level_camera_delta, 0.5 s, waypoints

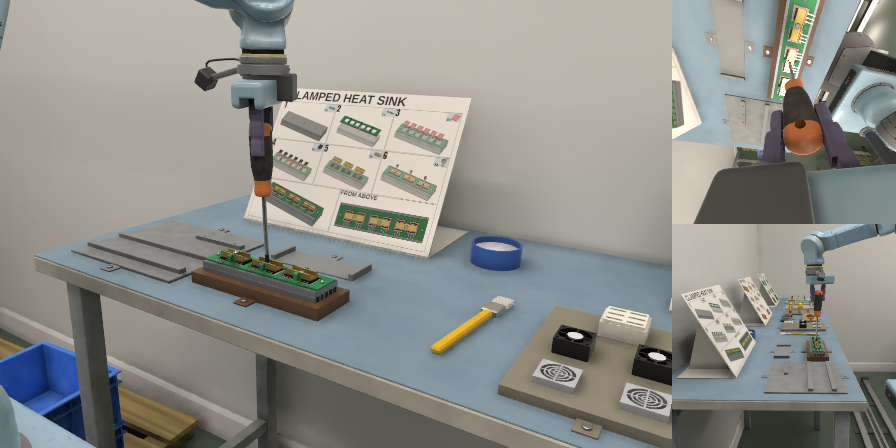R -97 123 809, 0 100 0, -16 0 -99, 31. Base. Camera 335, 0 28 96, 100 -2 0

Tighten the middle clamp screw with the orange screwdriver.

R502500500500511500491 B500500500
